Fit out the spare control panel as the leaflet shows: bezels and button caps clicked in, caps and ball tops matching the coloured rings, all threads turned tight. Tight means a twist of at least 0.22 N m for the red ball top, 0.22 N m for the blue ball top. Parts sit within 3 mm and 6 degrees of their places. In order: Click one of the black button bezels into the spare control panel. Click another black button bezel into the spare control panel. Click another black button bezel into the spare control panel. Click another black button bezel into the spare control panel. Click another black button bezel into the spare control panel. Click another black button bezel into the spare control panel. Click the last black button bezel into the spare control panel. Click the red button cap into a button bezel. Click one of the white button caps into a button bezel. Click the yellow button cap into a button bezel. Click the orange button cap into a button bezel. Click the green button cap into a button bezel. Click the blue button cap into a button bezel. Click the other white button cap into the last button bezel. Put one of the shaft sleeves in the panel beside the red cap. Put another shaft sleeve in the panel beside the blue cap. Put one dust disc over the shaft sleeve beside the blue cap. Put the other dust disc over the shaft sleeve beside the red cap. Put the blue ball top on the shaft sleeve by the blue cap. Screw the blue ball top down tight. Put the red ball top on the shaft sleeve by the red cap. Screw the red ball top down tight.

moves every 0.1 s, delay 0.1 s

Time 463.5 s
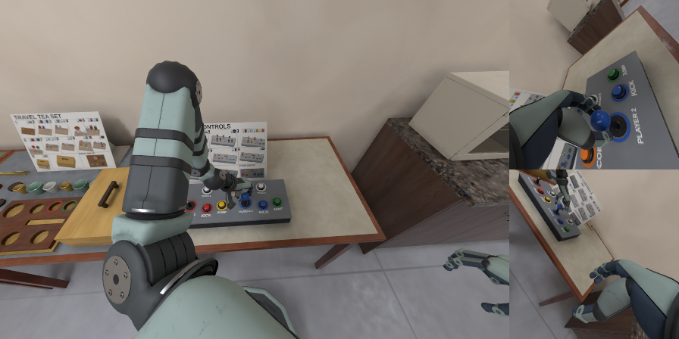C549 R601596262499600500478499597053t513506605i520572605m505572605r492534555e610558174 L488649344501600498434499425037t513485605i520436606m505436605r492466556e467533327 E536549

L500499500501470500500e528494490
L499499500500471499500
L498499500500472500500
L499500499500472500500
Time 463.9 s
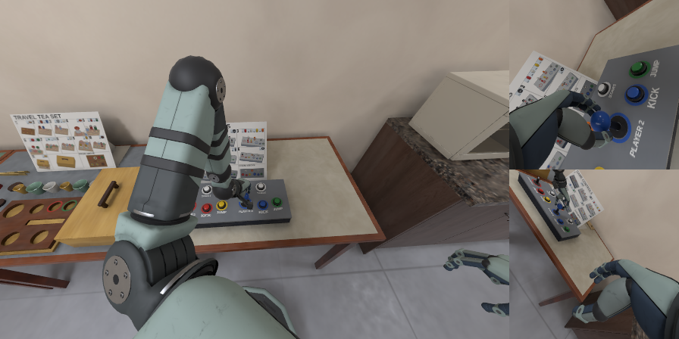C549 R601596262499600500478499597053t513506605i520572605m505572605r492534555e610558174 L488649345501600499472500404037t513485605i520436606m505436605r492466556e484531321 E536549

L500500499501471500500e551508475
L499500500501468500500e532508483
L498499501500460500500e523506486
L497499501500451500500
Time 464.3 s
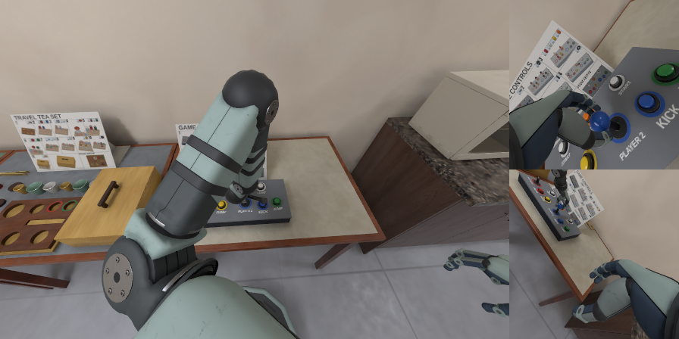C549 R601596262498600500478499597053t513506605i520572605m505572605r492534555e609558174 L487648345501600500516500401037t513485605i520436606m505436605r492466556e498534313 E536549

L498500500500446500500
L500500500500445500500e510507495
L500500500500444500500
L498500500500444501500
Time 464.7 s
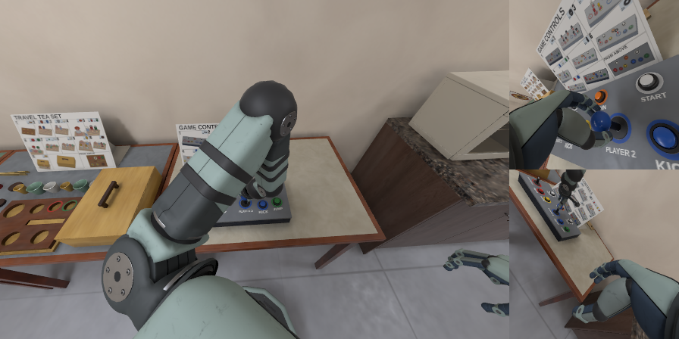C549 R601596262499600500478499597053t513506605i520572605m505572605r492534555e610558174 L487648345500600501581500441037t513485605i520436606m505436605r492466556e503536311 E536549

L498500499500445500500
L498500499500446500500
L498500499499453500500
L498500499499463500500
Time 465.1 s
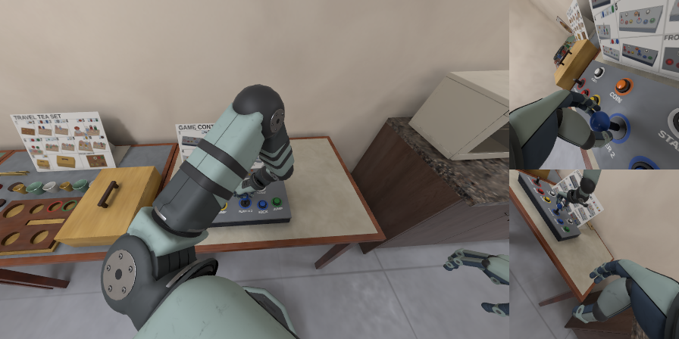C549 R601596262499600500478499597053t513506605i520572605m505572605r492534555e610558174 L487648345499600501599500516037t513485605i520436606m505436605r492466556e496541321 E536549

L498499499500478500500
hold
hold
hold
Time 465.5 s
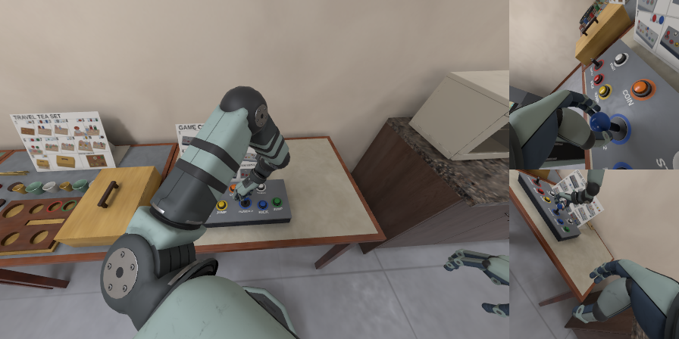C549 R601596262499600500478499597053t513506605i520572605m505572605r492534555e610558173 L487648344499600501591500542037t513485605i520436606m505436605r492466556e493543323 E536549

L499500500500504500500t500498500i500503500m500502500
L499500500500508500500t500495500i499506500m500505500
L499500499500513500500m500505500
L499500499500519500500t500495500i500506500m500505500
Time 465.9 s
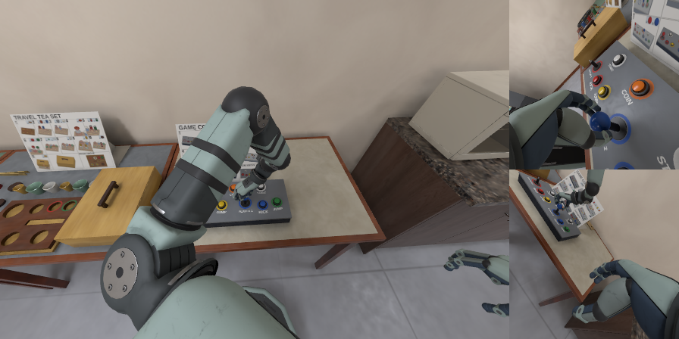C549 R601596262499600500478499597053t513506605i520572605m505572605r492534555e610558173 L487648345499600501594501535031t513483605i520440606m505439605r492466556e495542322 E536549

L499500499500534499500t499500500i500501500
L499500499500547499500t499491498i500505498m500504498r500500499
L499500499500554500500t500482495i499509497m500507497r500500497
L499500500500555501500t501475493i498512497m500510496
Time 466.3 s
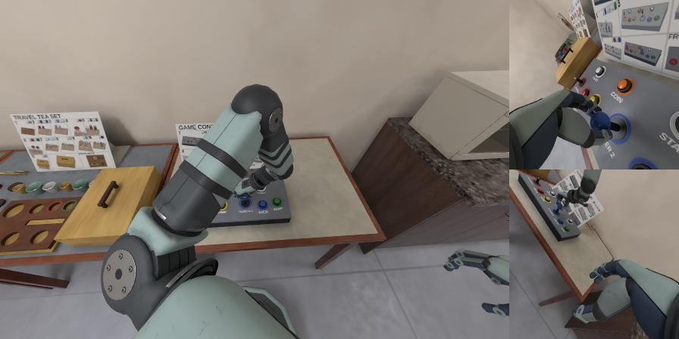C549 R601596262499600500478499597053t513506605i520572605m505572605r492534555e610558174 L487648345500600501598500482029t514482605i520441605m505441605r492466555e502538314 E536549

L498499500500556500500t501477493i498512497
L498499500500555500500i498513497m500511496r500500498
L498499500500555500500t500478493r500500498
L498499500500554500500r500500498
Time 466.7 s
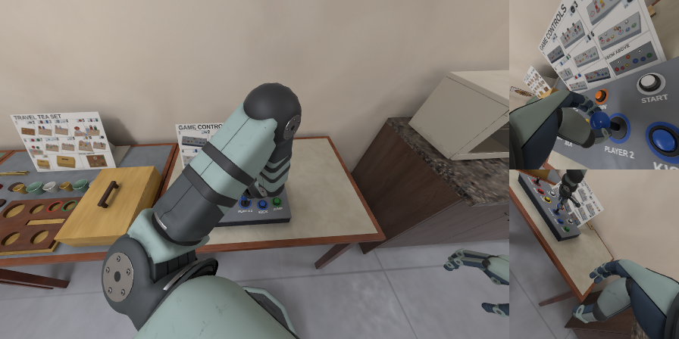C549 R601596262499600500478499597053t513506605i520572605m505572605r492534555e609558174 L487648345500600501554501416027t514481604i520442605m505441605r492466552e503535310 E536549

L498499499500545499500e476495518
L498500499500536499500r500500498e476495517
L498500499500531500500e475495516
L498499499500530500500e463495521
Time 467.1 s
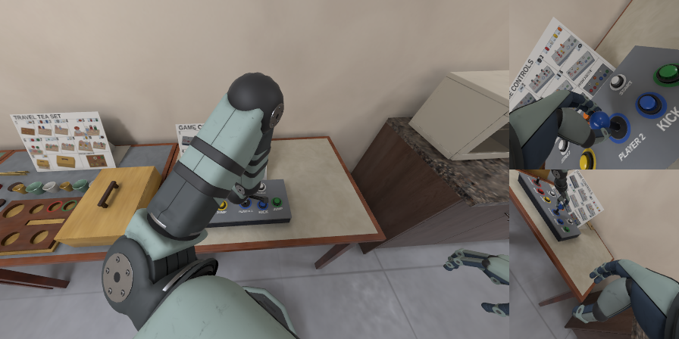C549 R601596262499600500477499597053t513506605i520572605m505572605r492534555e610558173 L488649344500600500500500400027t514481604i520442606m505441605r492466550e497533314 E536549

L497499500500529500500r500499498
L497500500500528499500
L498500500499529499500
L498500500499534500500e458507514
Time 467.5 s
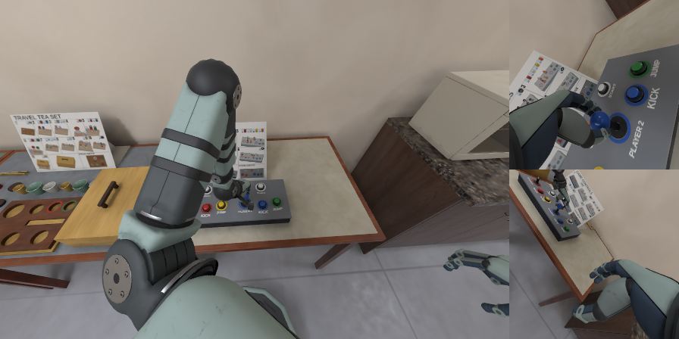C549 R601596262498600500477499597053t513506605i520572605m505572605r492534555e610558173 L488649344500600500454500411027t514481604i520441606m505441605r492465548e471532326 E536549

L498499500500542500500i499513496r500499499
L499499500500549499500
L499499501499553499500e484510507
L498499500499555499500
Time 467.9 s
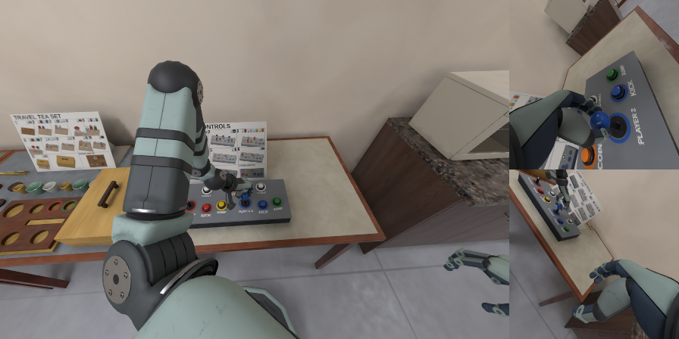C549 R601596262499600500478499597053t513506605i520572605m505572605r492534555e610558174 L488649344500600499411500455027t514481604i520442605m506441605r492464547e460536329 E536549

L499499500500556500500
L499499500500556500500
L499499500500556500500
L499499500499557500500
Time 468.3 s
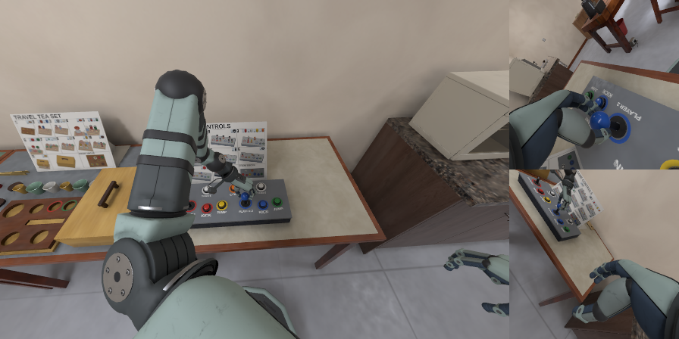C549 R601596262499600500478499597053t513506605i520572605m505572605r492534555e610558174 L488649344500600500406500533027t514481604i521442605m506441605r492464547e466541332 E536549

L499499500499557500500
L499499500500555500500
L499499500500556500500
L499499500500556501500
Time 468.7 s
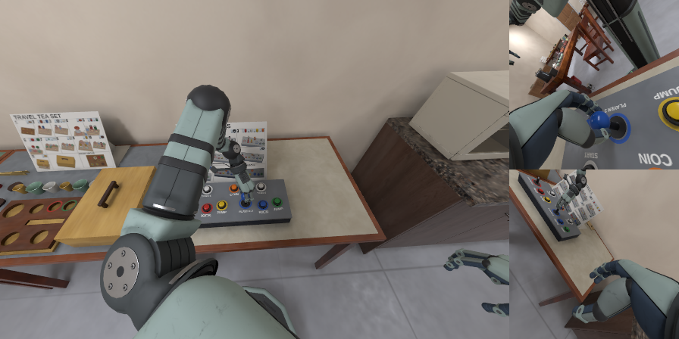C549 R601596262499600500478499597053t513506605i520572605m505572605r492534555e610558173 L488649344500600500459500591027t514481604i521442605m506441605r492464547e480548332 E536549

L499499500500556501500
L499499499500553501500
L499499499500546500500
L499499499500534500500
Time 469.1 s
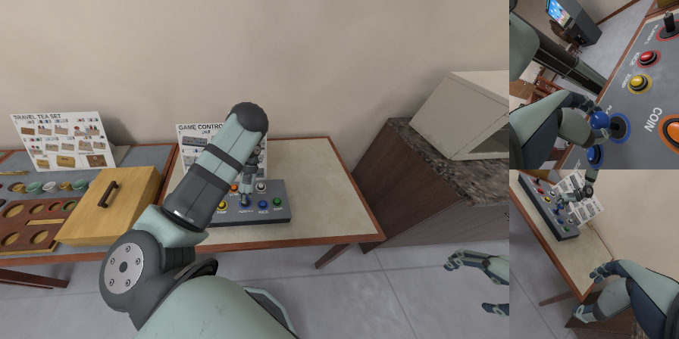C549 R601596262499600500478499597053t513506605i520572605m505572605r492534555e610558173 L487648344499600501535500594027t514481604i521442605m506441605r492464547e502554322 E536549

L499499499500518501500
hold
hold
hold
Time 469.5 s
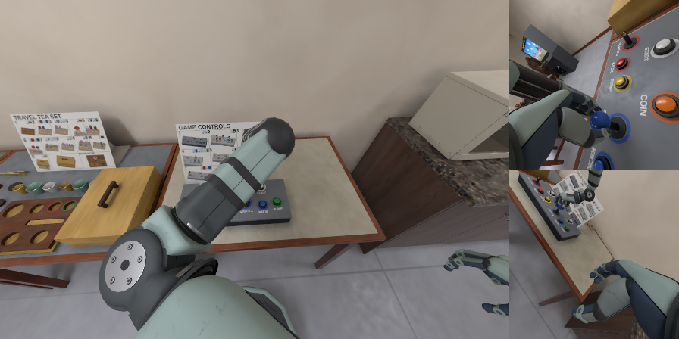C549 R601596262499600500478499597053t513506605i520572605m505572605r492534555e610558173 L487648345499600501555500583027t514481604i521442605m506441605r492464547e507555318 E536549

L499499499500497500500t500486497i499507498m499506498
L499499500500493500500t500498500i500501500m500501500
L499499500500487500500t500501500i500499500m500499500
L499499500500480500500
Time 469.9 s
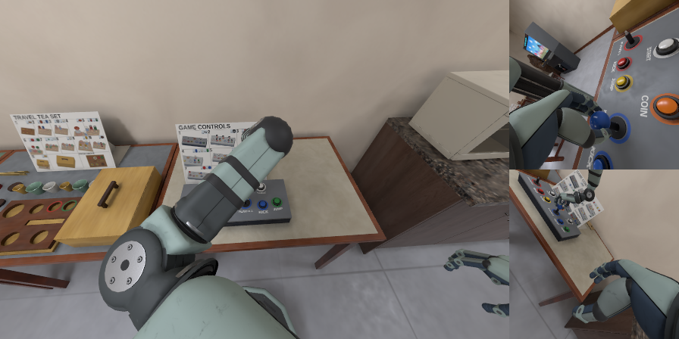C549 R601596262499600500478499597053t513506605i520572605m505572605r492534555e610558173 L487648345499600500549500587029t513482605i521441605m506440605r492464547e503555321 E536549

L499499500500466500500t501500500i500499500
L499499500500453500500t501501500m500499500
L498499500500446500500t501504500i500496500m500496500
L498500500500445500500e454489515
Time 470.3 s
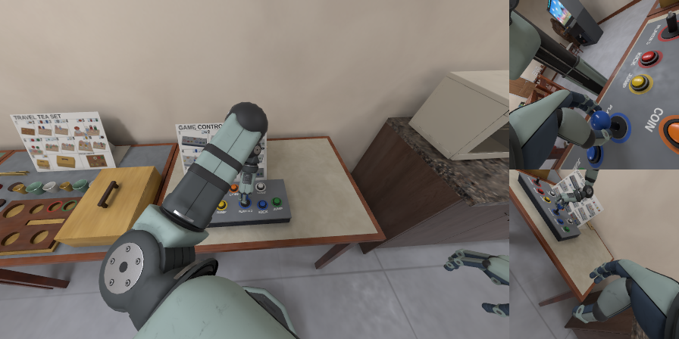C549 R601596262499600500478499597053t513506605i520572605m505572605r492534555e610558173 L488648345499600500497500600032t514484605i521439606m506439605r492464547e485550330 E536549

L499500499500445499500m500498500
L499499499500445499500t499500500i499499500r500501503
L499499499500444500500r500502505
L499499499500445500500r500502506
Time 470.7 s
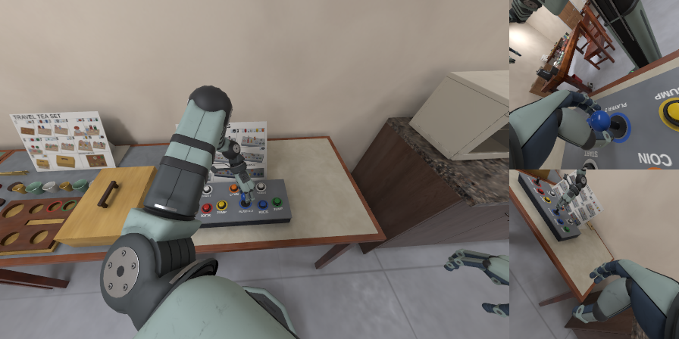C549 R601596262499600500478499597053t513506605i520572605m505572605r492534555e610558173 L488648344500600499425500567038t514486605i521436606m506436605r492465548e470543332 E536549

L499499499500445500500t499499500r500501505
L499499500501446500500r500500504
L499500500501445500500
L499500500500445500500
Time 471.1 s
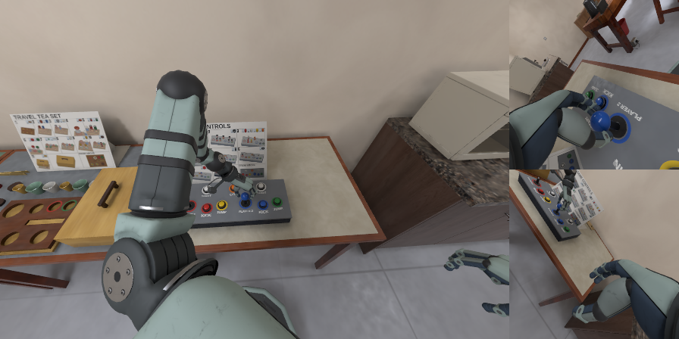C549 R601596262499600500478499597053t513506605i520572605m505572605r492534555e610558173 L488649344500600499400500502037t513486605i520436606m506436605r492466554e463538331 E536549

L499499499500447500500e512492494
L499499499501449500500
L499500500501456501500e529492491
L500499500501464500500e525492491
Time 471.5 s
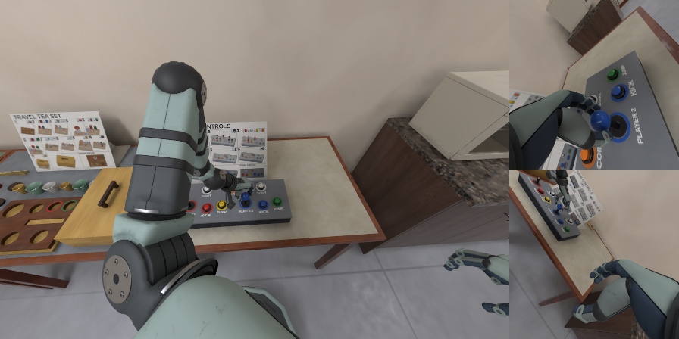C549 R601596262499600500478499597053t513506605i520572605m505572605r492534555e610558174 L488649344501600499433500425037t513485605i520436606m506436605r492466555e469533327 E536549

L499499500501469500500e528493489
L499499499500471500500e536496487
L499499500500471500500e541500485
L499499500500471500500e543504484
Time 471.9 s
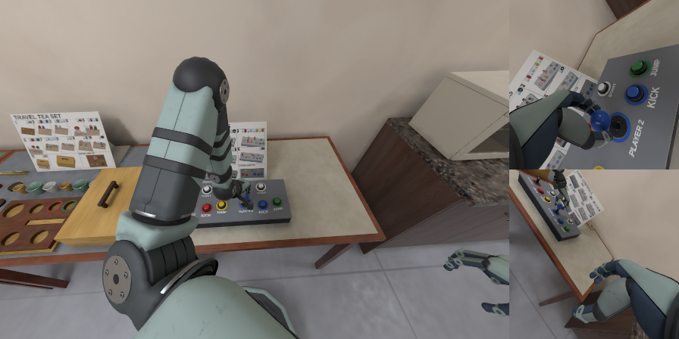C549 R601596262499600500478499597053t513506605i520572605m505572605r492534555e610558174 L488649344501600499473500404037t513485605i520436606m506436605r492466555e482532322 E536549

L499500500500471500500e540507484
L499500501500467500500e539508482
L499500500501459500500
L499499500501452501500
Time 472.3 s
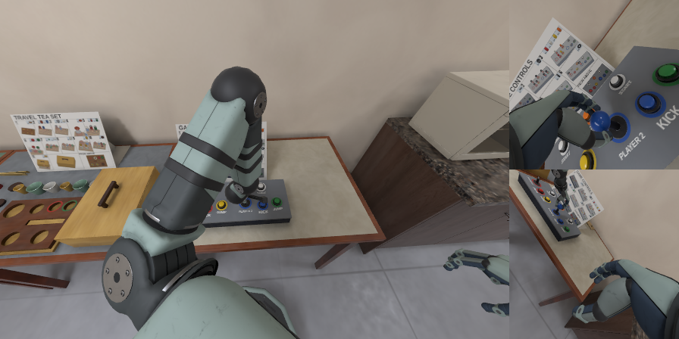C549 R601596262499600500478499597053t513506605i520572605m505572605r492534555e610558174 L487649345501600500511499401037t513485605i520436606m506436605r492466555e493533317 E536549

L499499500500447500500
L498500500500445500500
L498501500500444500500
L498500500500444500500
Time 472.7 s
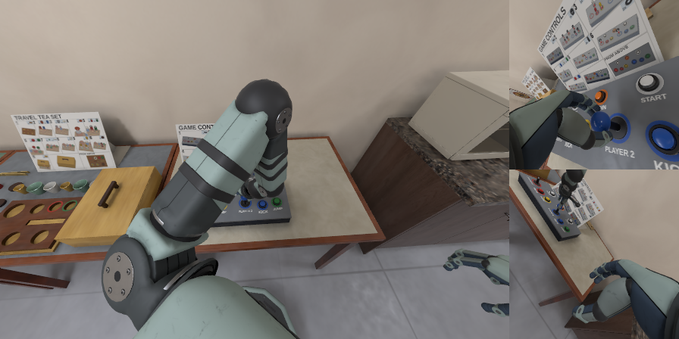C549 R601596262499600500478499597053t513506605i520572605m505572605r492534555e609558174 L487648345500600501582501443037t513485605i520436606m506436605r492466555e501537314 E536549

L499500499500445500500
L499500498499447500500
L498500499499454500500
L498499500500463500500
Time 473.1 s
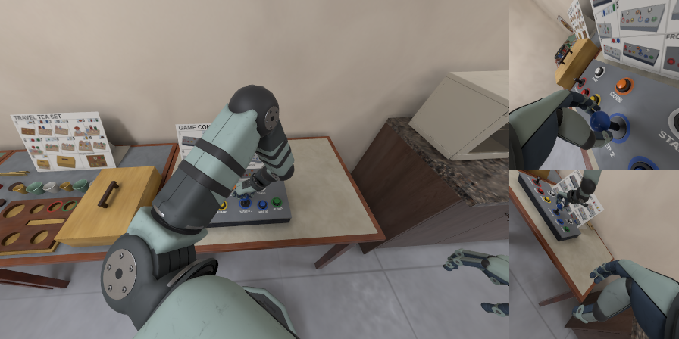C549 R601596262499600500478499597053t513506605i520572605m505572605r492534555e609558173 L488649344500600501598500518037t513485605i520436606m506436605r492466555e494542323 E536549

L498500499500480500500
hold
hold
hold
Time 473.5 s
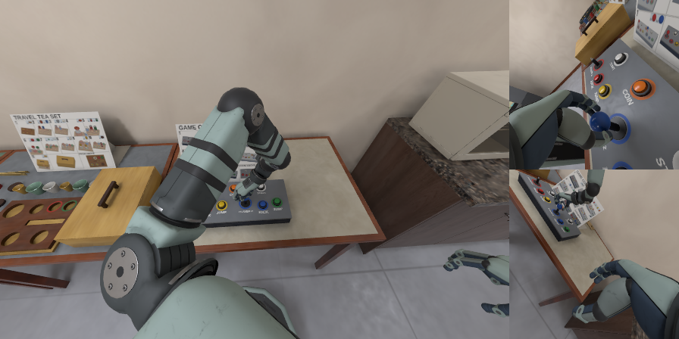C549 R601596262499600500477499597053t513506605i520572605m505572605r492534555e610558173 L488649344499600501591500542037t513485605i520436606m506436605r492466555e491544325 E536549

hold
L499500500500504500500t500498500i500503500m500502500
L499500500500507500500t500495500i500506500m500505500
L499499500500512500500m500505500
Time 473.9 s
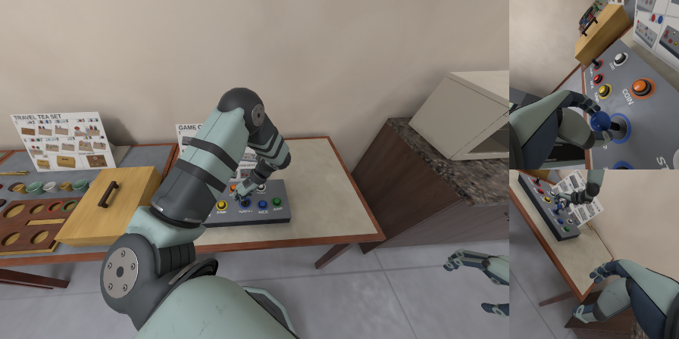C549 R601596262499600500478499597053t513506605i520572605m505572605r492534555e610558173 L488649344499600501592501538035t513485605i520437606m506437605r492466555e492544324 E536549

L498499499500519499500t500495500i500506500m500505500
L498499499500534499500t500499500i499502500m500501500
L499500500500548500500t500490498i499506499m500504499r500500499
L499500500500554500500t500481495i499509497m499507497r500500497
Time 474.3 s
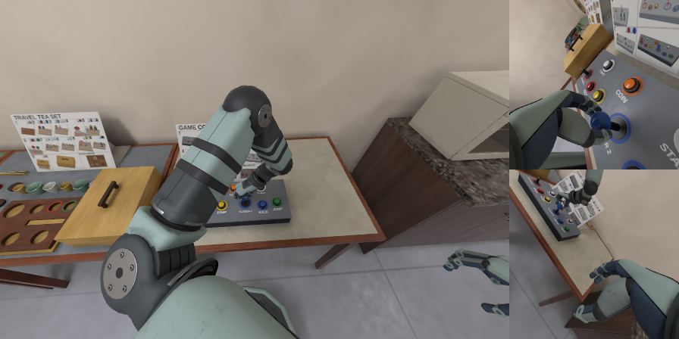C549 R601596262499600500478499597053t513506605i520572605m505572605r492534555e610558173 L487649344500600501600500501030t514483605i520441606m506440606r492466555e498540318 E536549

L499499499500555500500t501476492i499512496m499510496
L498499500500555500500t500477493
L498499500500555500500t500477493i498513496m500511496r500500498
L498499500500555500500i498513497r500500498
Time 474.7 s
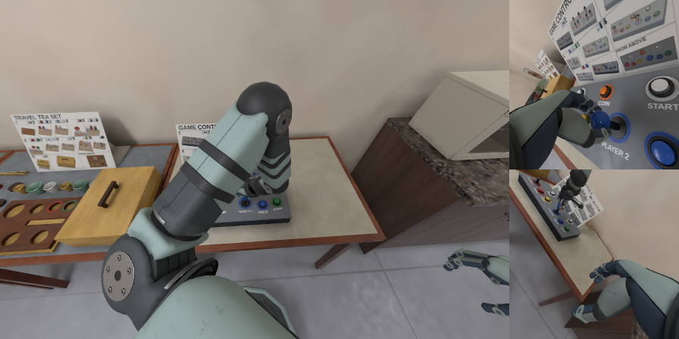C549 R601596262499600500478499597053t513506605i520572605m505572605r492534555e609558174 L487649345500600500570500429026t514481604i521441605m505441605r492466552e502536312 E536549

L498499500500554499500r500500498
L498499500500545499500e477495515
L498499499500536499500r500500498e478495512
L498499499500532500500e475495512
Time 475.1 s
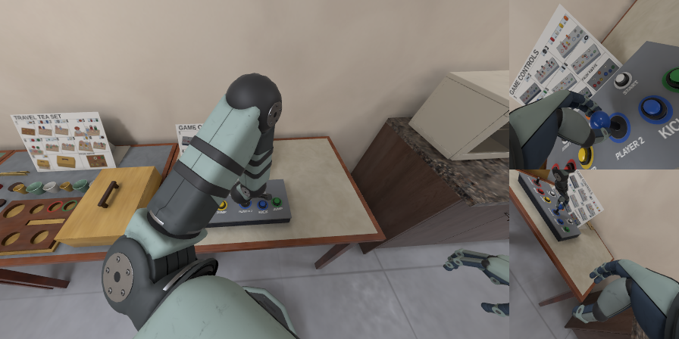C549 R601596262499600500477499597053t513506605i520572605m505572605r492534555e610558173 L487649344500600500506500400026t514480604i520441606m505441605r492466550e495533316 E536549

L498500499500530500500e466496517
L498499500500530499500t500478493r500499499e456498522
L498499500500529499500
L498499500500529499500
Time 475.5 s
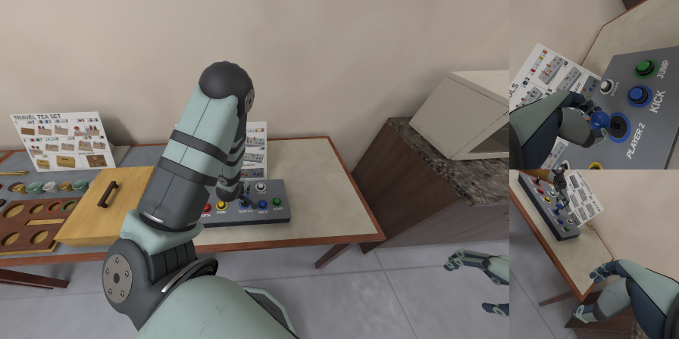C549 R601596262498600500478499597053t513506605i520572605m505572605r492534555e609558173 L487649344500600500468500405026t513480604i520441606m505441605r492466549e483532321 E536549

L498500500499534499500t500478493r500499499e455507516
L499499500499543499500e467509511
L499499500500550499500
L499499500500554499500
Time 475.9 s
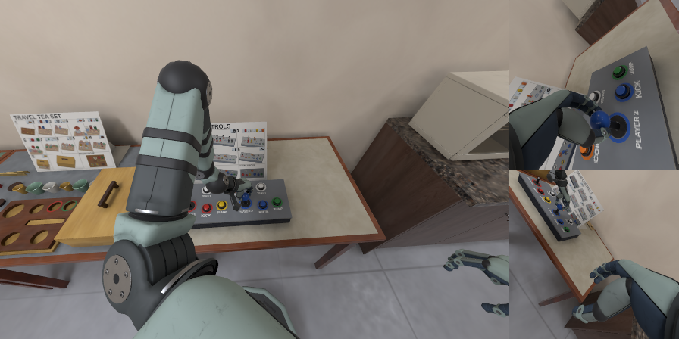C549 R601596262499600500478499597053t513506605i520572605m505572605r492534555e610558173 L488649344500600499420500440026t513480604i520441606m505441605r492464547e463535329 E536549

L499499500499556499500
L499499500499556500500
L499499500500556500500
L499499500500556500500
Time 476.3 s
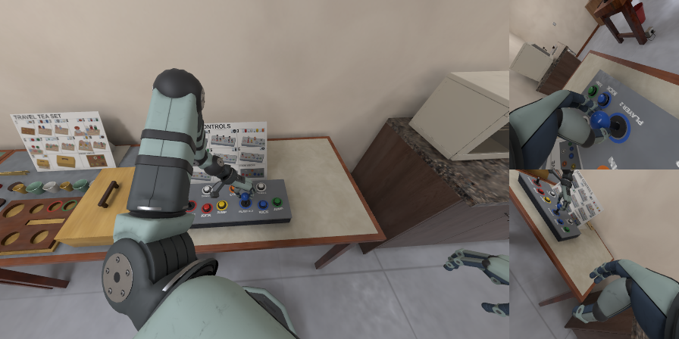C549 R601596262499600500478499597053t513506605i520572605m505572605r492534555e610558173 L488649344500600499401500516026t513480604i520441606m505441605r492464547e465540332 E536549

L499499500499556500500
L499499499499556500500
L499499499500556500500t499478493
L499499499500556500500
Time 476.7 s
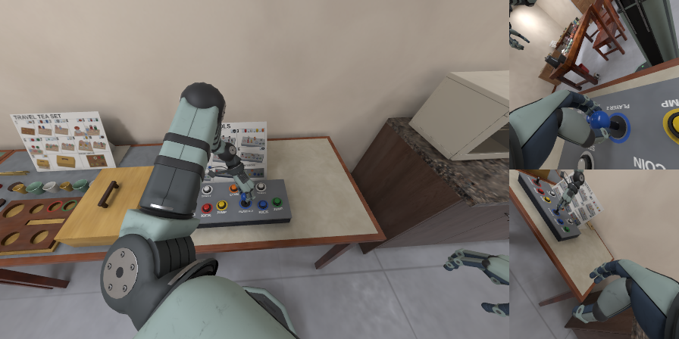C549 R601596262499600500478499597053t513506605i520572605m505572605r492534555e610558173 L488649344500600500444500583026t513480604i520441606m505441605r492464547e477547332 E536549

L499499499500556501500
L499499499500555501500
L499499499500552500500e555518474
L499499499500544500500
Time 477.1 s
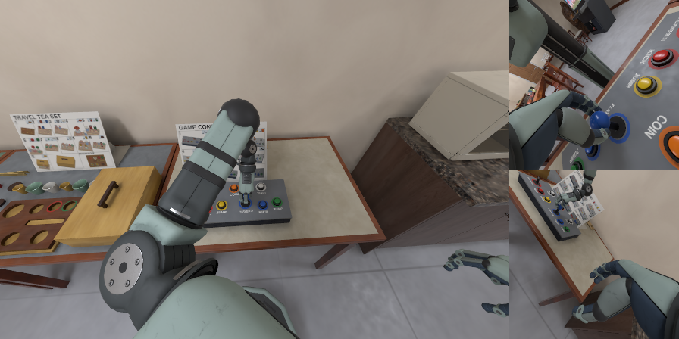C549 R601596262499600500478499597053t513506605i520572605m505572605r492534555e610558173 L487649344499600500511500599026t512480604i520442606m505441605r492464547e492552328 E536549

L500499498500532500500
L499499498500516500500
L499499499
hold
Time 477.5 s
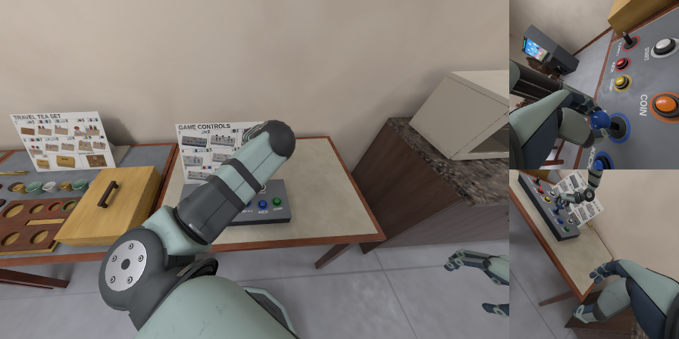C549 R601596262499600500478499597053t513506605i520572605m505572605r492534555e609558173 L487648345499600501556500583026t513481604i521442606m505441605r492464547e507557318 E536549

hold
L499499499500496500500t500487497i499507498m500506498
L499499499500492500500t500499500i500501500m500501500
L499499499500487500500t500501500i500499500m500499500
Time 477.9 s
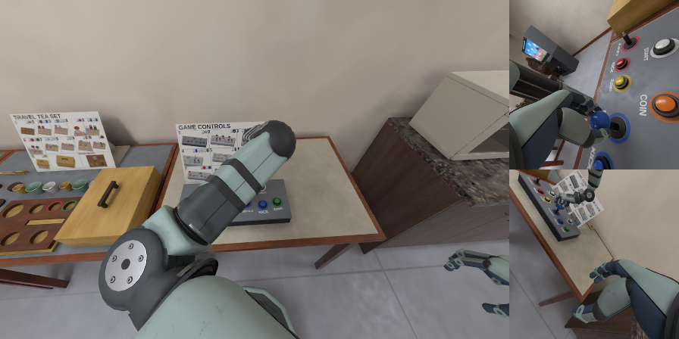C549 R601596262499600500478499597053t513506605i520572605m505572605r492534555e610558173 L487648345499600500553500585027t512481604i521442606m505441605r492464547e506556319 E536549

L499499500500481500500
L499499500501466500500t501500500i500499500m500499500
L499499500501452500500t501500500i499499500m500499500
L498499500500446499500t501504500i499496500m500496500
